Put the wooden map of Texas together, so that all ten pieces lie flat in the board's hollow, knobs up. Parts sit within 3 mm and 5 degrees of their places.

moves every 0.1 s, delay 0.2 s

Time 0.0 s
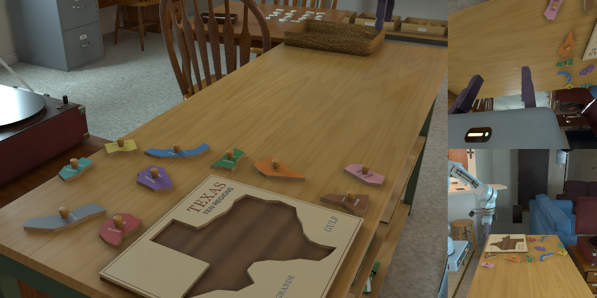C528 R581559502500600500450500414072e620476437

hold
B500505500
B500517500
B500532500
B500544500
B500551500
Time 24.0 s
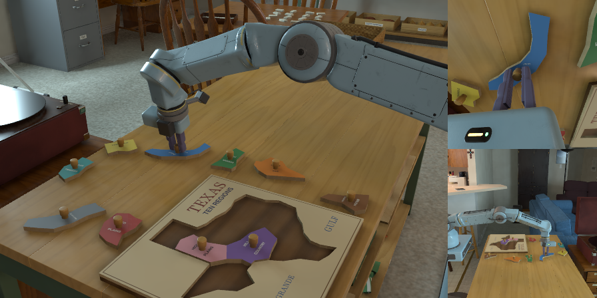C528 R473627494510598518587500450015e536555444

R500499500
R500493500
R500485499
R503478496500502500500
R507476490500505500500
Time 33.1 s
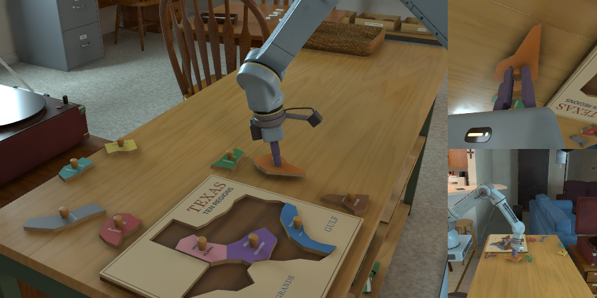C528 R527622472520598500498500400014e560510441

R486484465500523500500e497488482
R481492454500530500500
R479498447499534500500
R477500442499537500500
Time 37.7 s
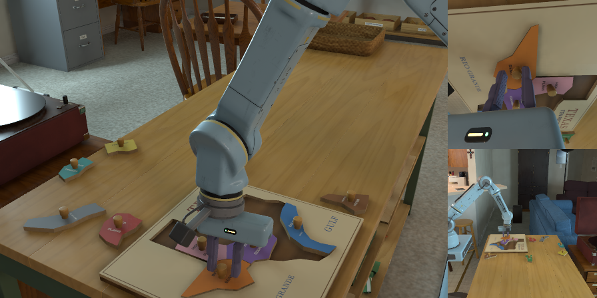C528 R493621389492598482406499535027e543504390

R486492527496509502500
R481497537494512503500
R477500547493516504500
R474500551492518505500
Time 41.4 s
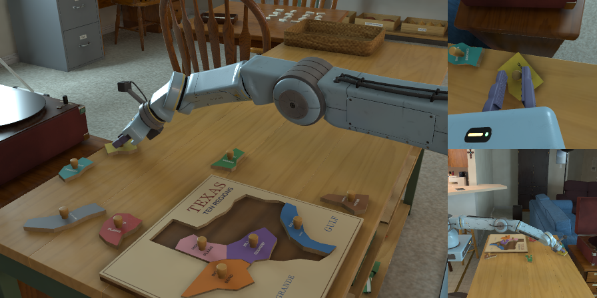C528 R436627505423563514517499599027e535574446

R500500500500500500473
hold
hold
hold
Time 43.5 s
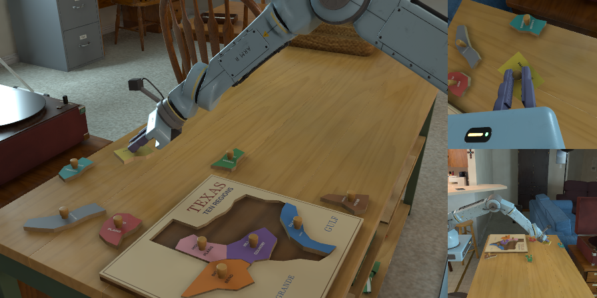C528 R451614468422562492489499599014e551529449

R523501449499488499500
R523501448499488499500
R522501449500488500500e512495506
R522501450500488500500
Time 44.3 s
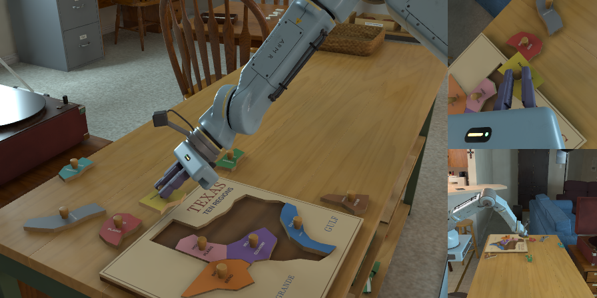C528 R470614425430563467457499590014e560521450

R504510489500497500500
R502515496
R501514498
R500510500
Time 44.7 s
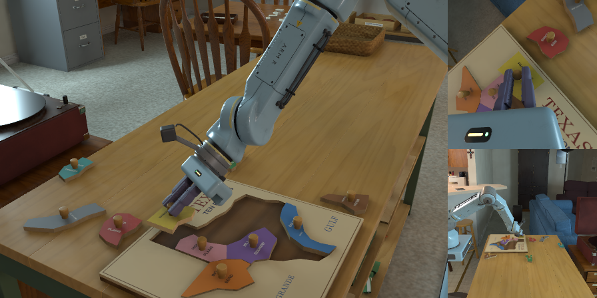C528 R473617418432563463451499587014e557521448

hold
R500502501
hold
R500500500
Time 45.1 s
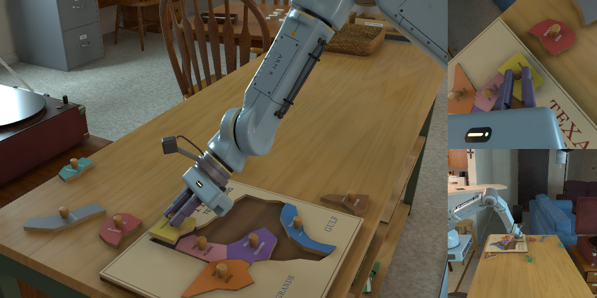C528 R473621418432563463451499587014e555523448

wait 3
R500501500
R500502499499501500500
R500503499
R500504500
R500504500
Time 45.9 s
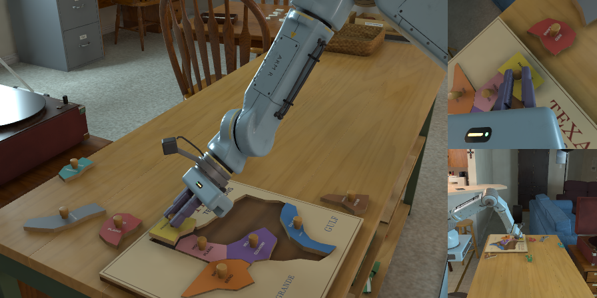C528 R473621417431563463452500588014e555523448

R500503500
R500503500
R500504500
R500504500
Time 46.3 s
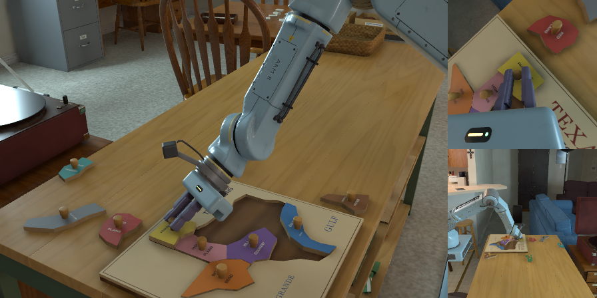C528 R473623417431562463452500588014e554524448

R499503501
R499502501
hold
hold
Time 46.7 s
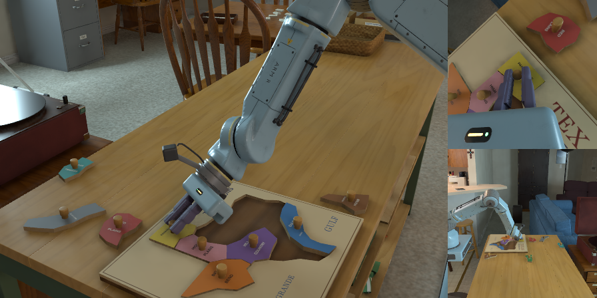C528 R473624417432562462452500588014e553525448

R499501500500500500512
hold
hold
hold
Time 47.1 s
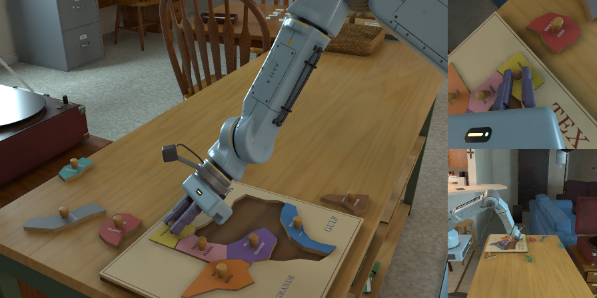C528 R473625417432562462452500588025e553525448

R500497501
R499489503e508495504
R498482503e512493506
R497482502501499498500e512495507
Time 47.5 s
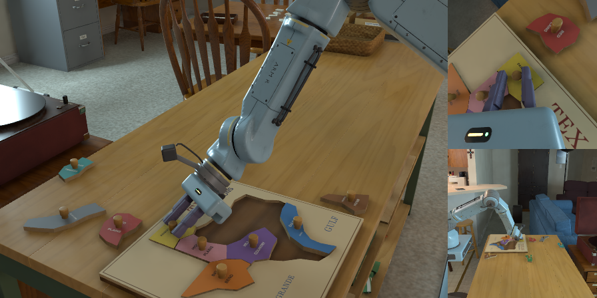C528 R473623418432562463452500588027e554525449

R495487501502497496500e507497504
R493493502503497496500
R491499503503497495500
R489501502504496493500
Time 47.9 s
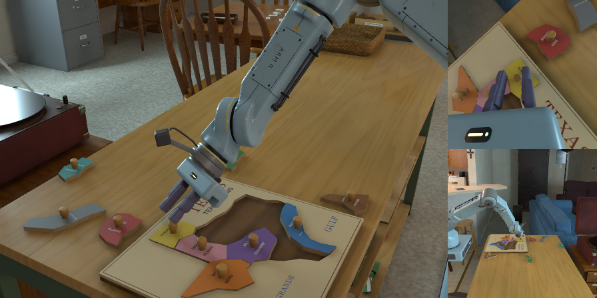C528 R471617419435566462449499586027e557522450

R487501503506495491500
R484500503507494489500
R482500505508492488500
R478500505511491486500
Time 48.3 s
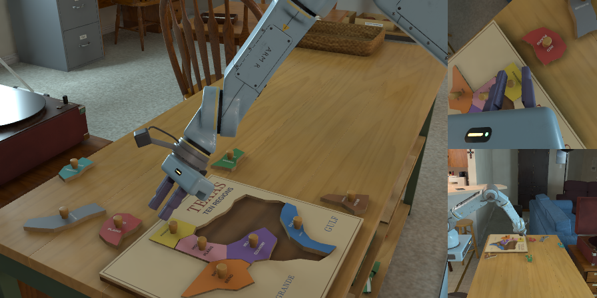C528 R465617420447577463443500582027e546517430

R474500507514490484500
R471501506515489484500
R473505507515489485500
R478508506514490487500
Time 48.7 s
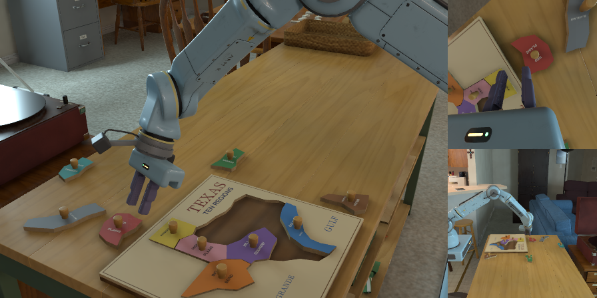C528 R455617423471592473431499572027e532523410

R485510503509494491500
R492507502505497496500
R497504501502499499500
hold
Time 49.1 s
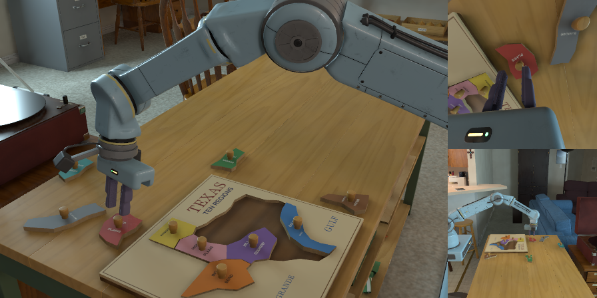C528 R448620424486598484424500565027e524536404

hold
R500500500
hold
hold
R501504500
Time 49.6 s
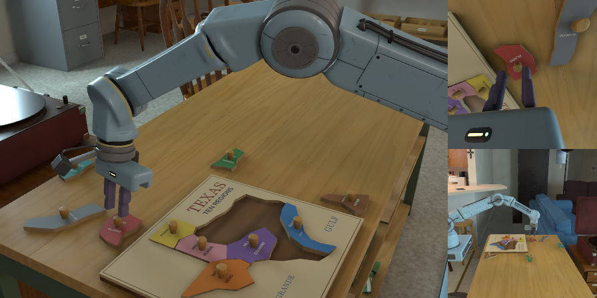C528 R447620424486598485423499564027e523536404

R501508500500499500500
R501513500
R500515500
R500513500
R500509500500500500473
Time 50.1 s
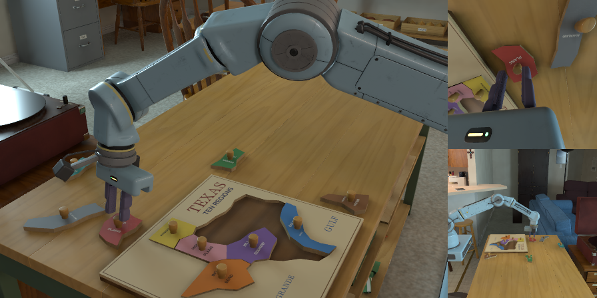C528 R448624424487598485423499564027e522539404

R500504500
hold
hold
hold
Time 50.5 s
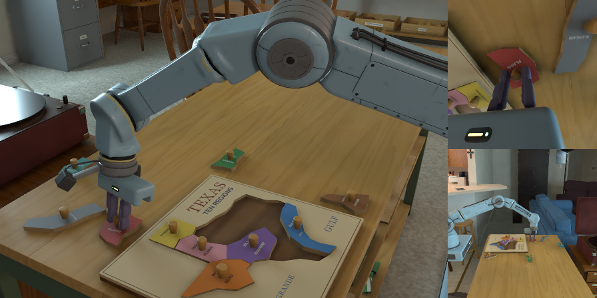C528 R448627424487598485423499564015e522540404

hold
R500499500
R500493500
R501485500
R505478499500496500500
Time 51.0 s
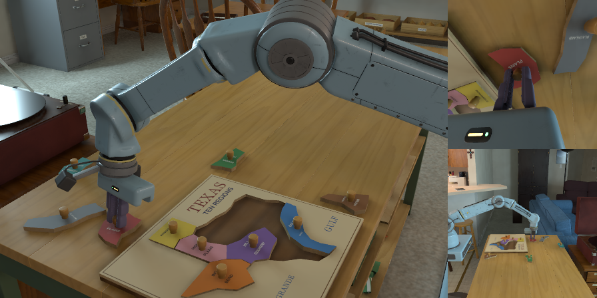C528 R448627424487598485423499564014e522540404

R510476498500491500500
R518479496500484500500
R525485494500477500500
R534492493500470500500
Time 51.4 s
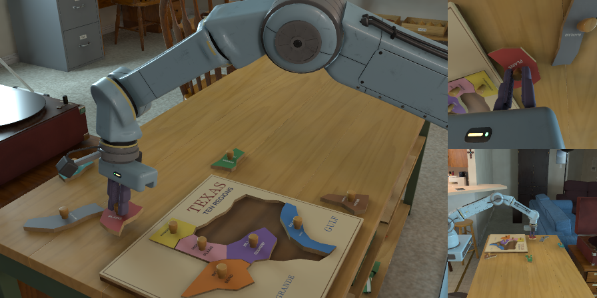C528 R451618424488598484417499556014e526531404

R540497491500465499500
R543499490500463499500
R544500490500462499500
R544500491500462499500
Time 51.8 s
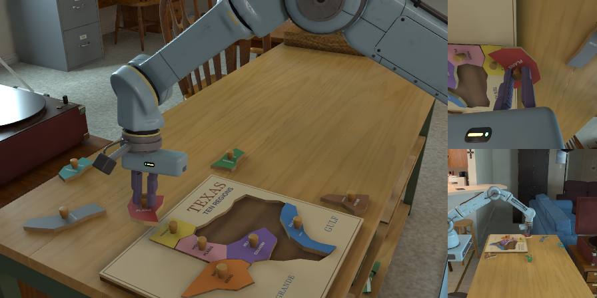C528 R466615421496598480401499514014e533519407

R543500491500463499500
R539500492500466499500
R532501493500472499500
R523503495500480499500
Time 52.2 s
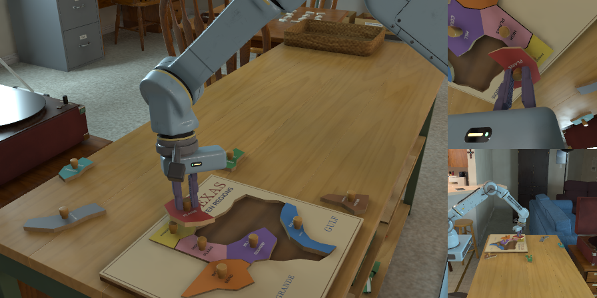C528 R484615417508598482409500459014e540510409

R516505497500487500500
R508510498500493500500
R503514500
R501514500
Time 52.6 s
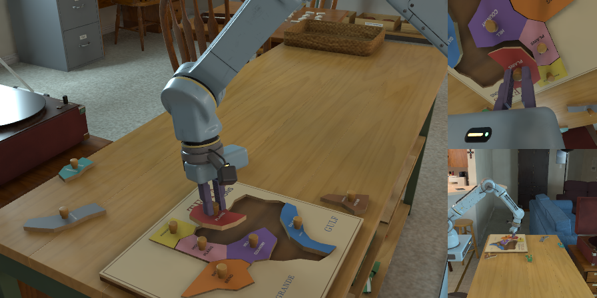C528 R493617415513598485423500436014e542508410

R501509500500500500500
R500504500
hold
hold
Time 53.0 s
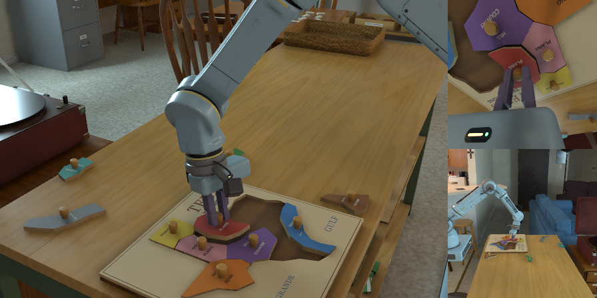C528 R494622415513598485424500436014e541511410

hold
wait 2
R500501500500499500500
R501503500
R501505500
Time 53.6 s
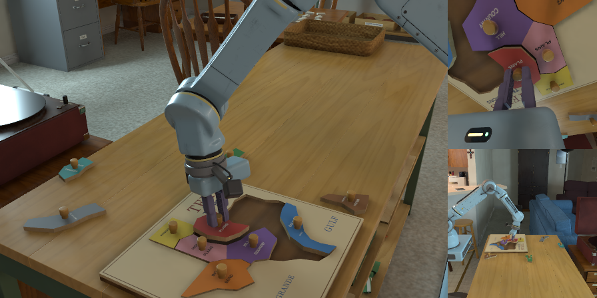C528 R494622415513598485424500435014e540511410

R500504499
R500502499
R500502499
R501504499
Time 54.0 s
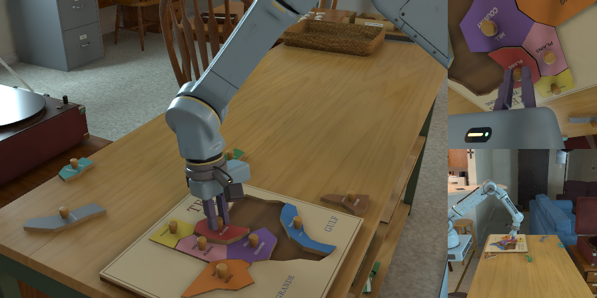C528 R494623414513598485424500435014e540512410

R500505499
R499504499
hold
R499501500
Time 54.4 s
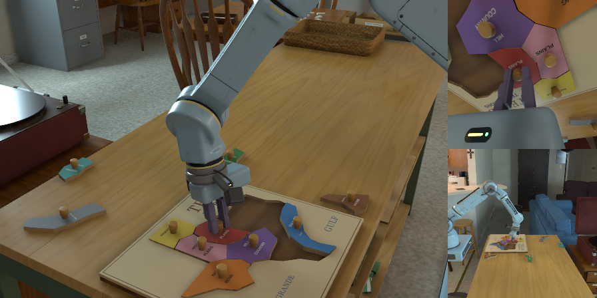C528 R494625414513598485424500435014e539513410

hold
hold
R500501500500500500513
hold
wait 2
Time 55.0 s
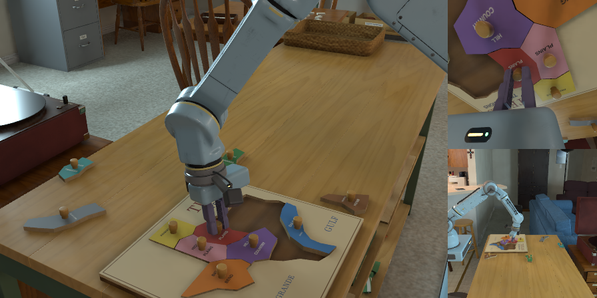C528 R494625414513598485424500435019e539513410

R500498500
R499490499
R496482498500501500500
R490480500499505500500
